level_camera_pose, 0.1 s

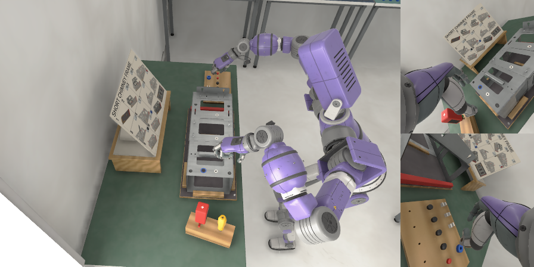R 130 1098 1314, -22 94 25, -87 -8 -48, 10, tips 18 29 107, 18 65 108, 6 43 75, -10 40 66. L 134 895 600, -2 100 0, 94 2 -34, 60, tips 15 -9 124, 24 -84 125, 6 -84 125, -10 -40 66. Base. Camera 1211, 2 78 62, 100 -3 0
R532775579478594525413492452010t500500500i500500500m500500500r500500500 L533724400498600500594502466060t500500500i500500500m500500500r500500500 B500500500

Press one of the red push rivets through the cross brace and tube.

R534783589479593529409492459011
